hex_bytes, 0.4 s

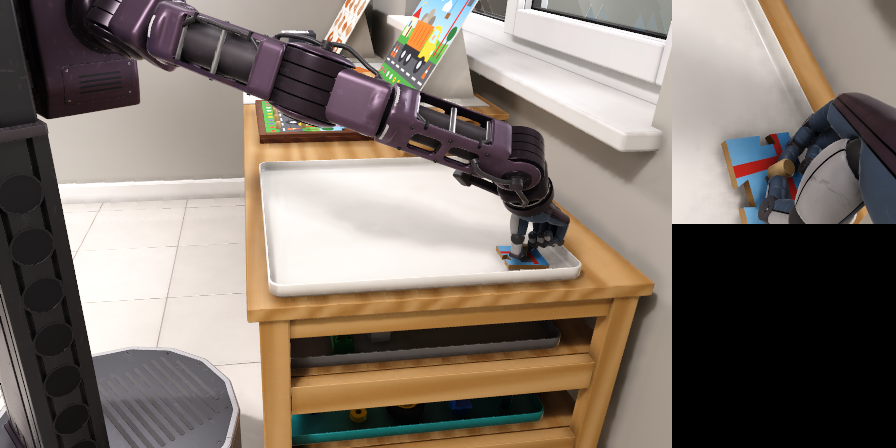R 286 408 757, 0 100 0, 72 0 69, 3, tips 15 27 90, 16 48 91, 6 36 61, -9 34 55, -18 33 49. Base. Camera 1161, 1 43 90, 100 -2 0

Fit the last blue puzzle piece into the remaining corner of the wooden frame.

93D8206038028007E3FFF80181B8028087EA7F68018017DE8007FF7E17FF7FE7E4800800800
